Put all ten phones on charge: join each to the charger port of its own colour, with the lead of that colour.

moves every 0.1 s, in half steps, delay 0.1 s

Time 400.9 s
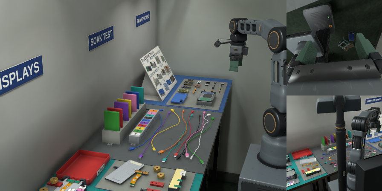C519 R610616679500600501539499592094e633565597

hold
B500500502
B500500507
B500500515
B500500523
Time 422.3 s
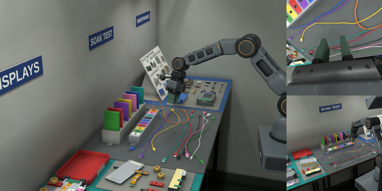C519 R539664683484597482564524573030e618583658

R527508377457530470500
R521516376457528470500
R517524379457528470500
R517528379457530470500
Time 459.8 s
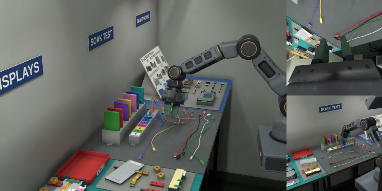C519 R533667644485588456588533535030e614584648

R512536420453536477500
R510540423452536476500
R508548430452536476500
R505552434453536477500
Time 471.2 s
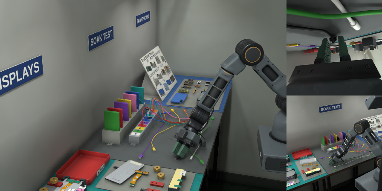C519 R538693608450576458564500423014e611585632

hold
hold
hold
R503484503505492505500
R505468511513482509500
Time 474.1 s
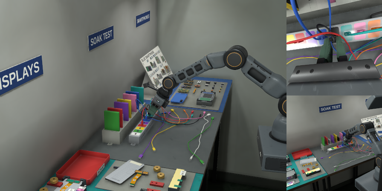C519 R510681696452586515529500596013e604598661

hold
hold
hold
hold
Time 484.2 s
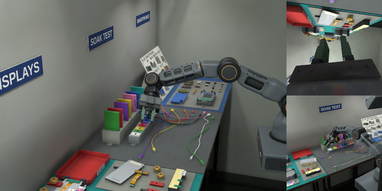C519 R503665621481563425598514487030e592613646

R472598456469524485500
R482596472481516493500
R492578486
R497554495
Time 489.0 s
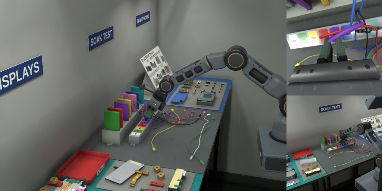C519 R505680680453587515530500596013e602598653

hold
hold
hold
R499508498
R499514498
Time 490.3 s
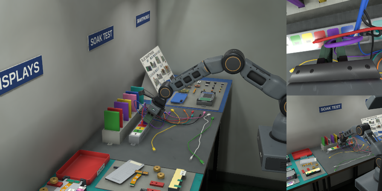C519 R505685680453587515530500595013e600601653

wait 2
R500510500499500498500
R500502500500500500510
R500500500500500500507
hold
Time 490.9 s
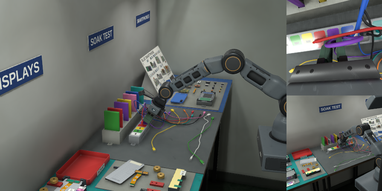C519 R505685680452586515530500595013e601600653

hold
hold
hold
R502496499
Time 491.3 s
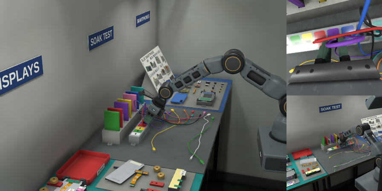C519 R505685680452587515530500595020e601600653

R514478498499498498500
R532456496500496494500
R560434500505490480500
R583424509508482467500
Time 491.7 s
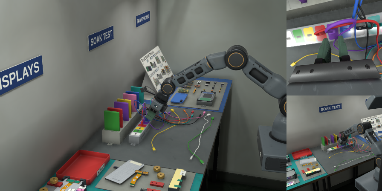C519 R512677680458589515526496596020e606593652

R601432523511476456500
R611448537511472449510
R614466548513472447500
R616480554514470444500
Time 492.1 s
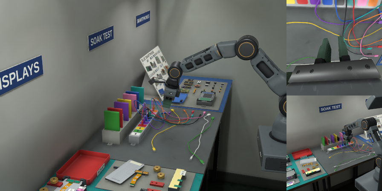C519 R538664689492598520499480598024e616583653

R613496559514470443500
R608508564514470443500
R605520569514470443500
R602526570514470444500
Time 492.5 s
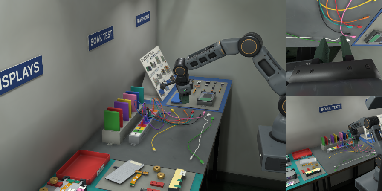C519 R559666702522593530472477593030e618582656

R597534569514470444500
R593542568514470443500
R588550567516470442500
R580556566516470444500
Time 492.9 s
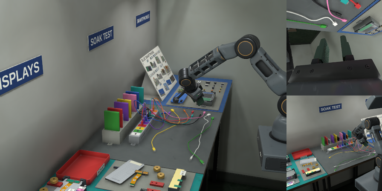C519 R579674717548574547443485581030e615587662

R567560557515472446500
R554562548512474453500
R537556531508482469500
R521546517
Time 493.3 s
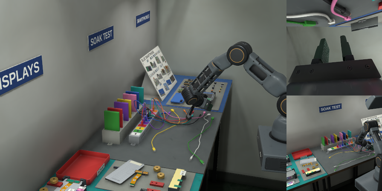C519 R590687727559551563427499569030e609597668

R508526506501498496500
R501508502
hold
R500500500
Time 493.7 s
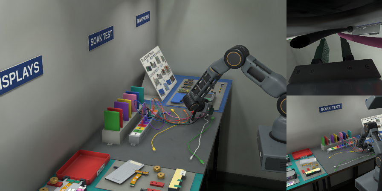C519 R591690728559550563427500568030e608599669

R500502500501500502492
R499506502501498502500
R499510504
R499512502500498500500
R498514501
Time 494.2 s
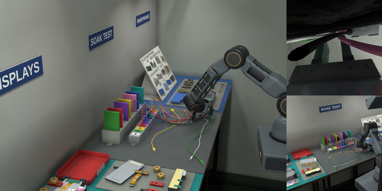C519 R591692728558550564426500567025e608600670

R500514500
R500510500
R500506500
hold
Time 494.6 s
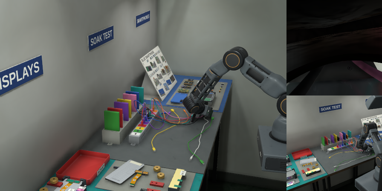C519 R591694728558550564426500567022e607601670

R500506500500500500478
hold
hold
hold
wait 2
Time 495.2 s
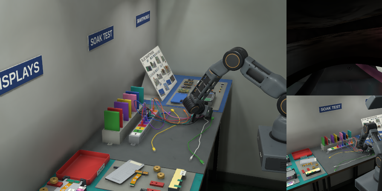C519 R591694728558549564426500567014e607601670

hold
hold
R493488496496504509500
R484468488494508518500
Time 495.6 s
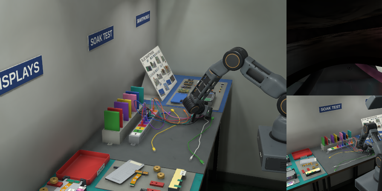C519 R591693728558552563427499568013e607600670

R465446468492516531500
R445436450490522540500
R428436439489526544500
R420440432487526545500
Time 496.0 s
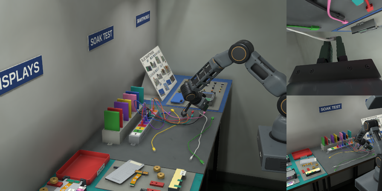C519 R577679716548573549442484580013e613590663

R412444428487524543500
R410450425489524542500
R407454423489524542500
R405458422489522542500
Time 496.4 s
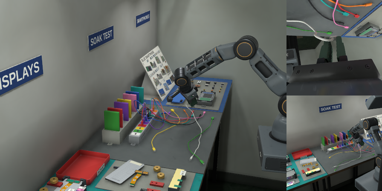C519 R558668700529589535464476590013e615585656

R402464421489522542500
R402468421488522540500
R400472421488522540500
R398478420489524542500
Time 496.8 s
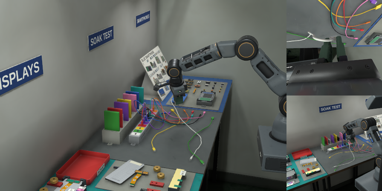C519 R539661684508596525484477596013e613585650

R397484418489524542500
R397490418489522542500
R398500420489522544500
R398514422489524544500
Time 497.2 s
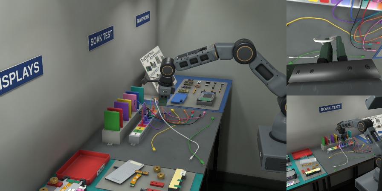C519 R518659666481597517508484598013e608588645

R401530425489524544500
R407546432489524542500
R427566445490520534500
R448580460494512524500
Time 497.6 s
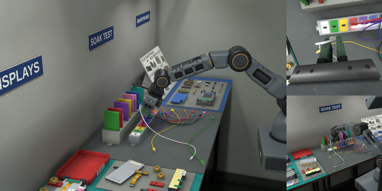C519 R498671650455588515528498596013e601597640

R469572477497506513500
R487552491
R498528499
hold
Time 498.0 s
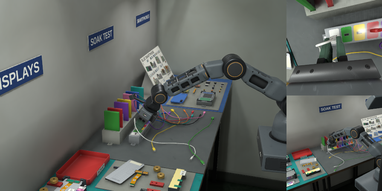C519 R495680648452587515530500595013e597603638

hold
hold
hold
hold
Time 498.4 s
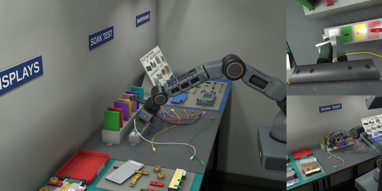C519 R495680648452587515530500595013e597603638

R500508500
R502512499
R502512499
R500508500
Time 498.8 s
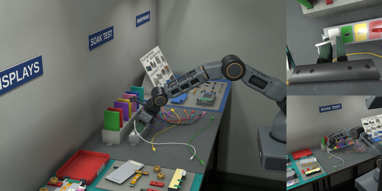C519 R495682648452587515530500595013e596603638

R500508500
R500510500
R501514502
R502518501499500498500
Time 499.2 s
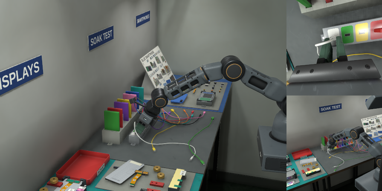C519 R495684648452586515530500595013e596604638

R502522501499500496500
R502526501498500494500
R502524501
R502522501
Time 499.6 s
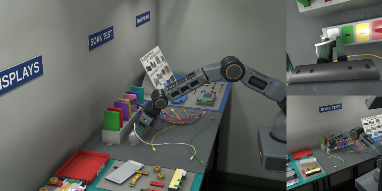C519 R495685648452586515530500595013e595605638

hold
hold
R500508500499500498500
R500502500500500500510
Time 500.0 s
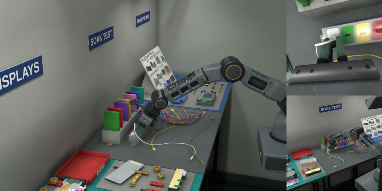C519 R495685648452586515530500596013e595605638

R500500500500500500507
hold
hold
hold
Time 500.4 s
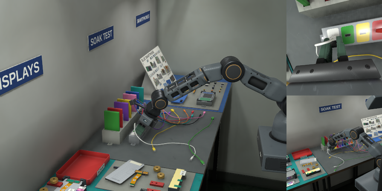C519 R495685648452586515530500596023e596605638

hold
R502496499
R514480498501500498500
R531460498503496495500
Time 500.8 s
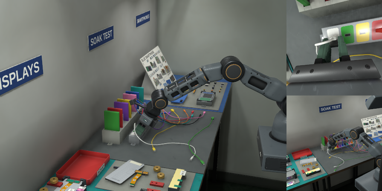C519 R496684648453587515530500595020e597603638

R555438504508486485500
R578430514514478474500
R595436529517474464500
R602448541518470460510
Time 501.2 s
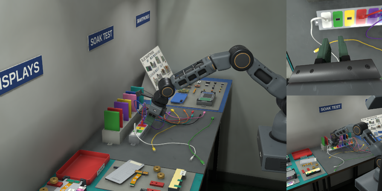C519 R512670651465592518515486598020e607589639

R605464551520468457500
R605476559520468457500
R604486565522468457500
R604494570522468457500
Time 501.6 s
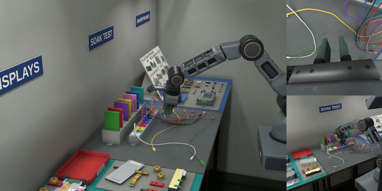C519 R534664664489596527484471594030e616580642

R602502572522468457500
R598510573522468457500
R596516574522468457500
R595520576522468457500
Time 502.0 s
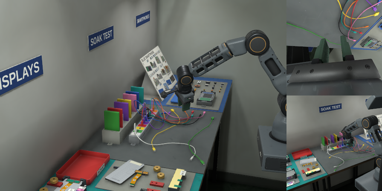C519 R555666680509590542453466581030e622577644

R593524577522468457500
R589530576522468457500
R584534575522468457500
R582538575522468459500
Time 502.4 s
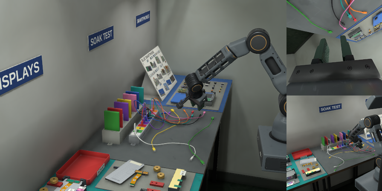C519 R574672696523577560425474561030e624576648

R579544572524466456500
R574550567524466456500
R562554560522468459500
R551552551519472464500
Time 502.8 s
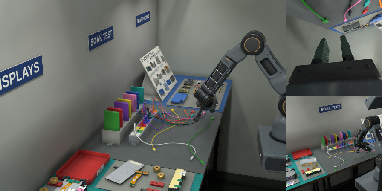C519 R590682711527557578408492537030e619582655

R534548534512482476500
R520540520
R508524508
R502508501
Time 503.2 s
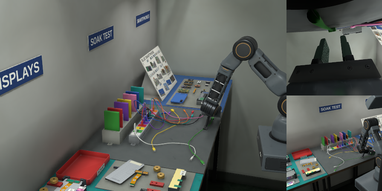C519 R595690716526550583405500530030e614588660

hold
hold
R498504501500496500492
R496510499500494500500
R496512499
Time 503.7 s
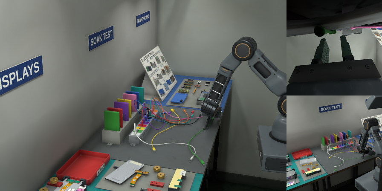C519 R595691716524550583404500528030e613588660

R498514501
R500514500
R500510500
R500504500
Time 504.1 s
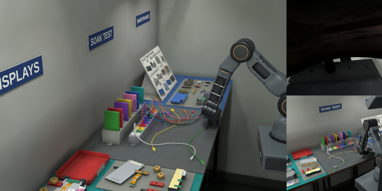C519 R594694716524550583404500527022e612590661

hold
R500504500500500500478
hold
hold
hold
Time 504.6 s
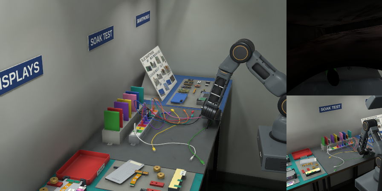C519 R595694716524549584404500527016e611590661

hold
hold
hold
hold
R485490500496504507500
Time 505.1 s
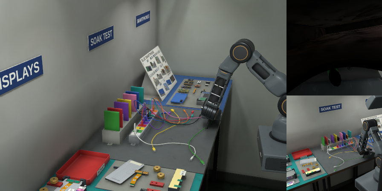C519 R595694716524549584404500527013e611590661

R470474498490510517500
R451456488484520527500
R436446476480528534500
R422444463479532539500
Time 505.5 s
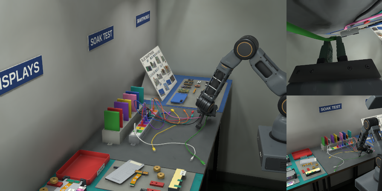C519 R585685713525562574410486541013e616584657

R418446456478534541500
R414450450478532541500
R411452447478532541500
R409454446479532539500
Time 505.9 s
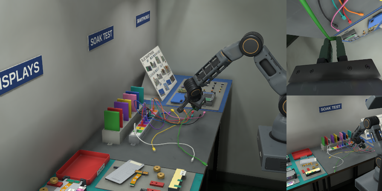C519 R566674702519580557430470565013e619580652

R408458444479532539500
R405462440478532541500
R405466438478532541500
R402470437478532541500
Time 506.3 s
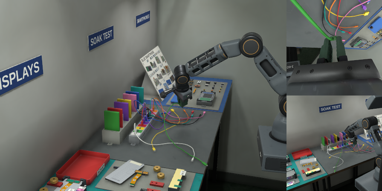C519 R545665689505592539459466584013e617582649

R402476437480532541500
R404484437480534541500
R402490435478534541500
R402500435478534541500
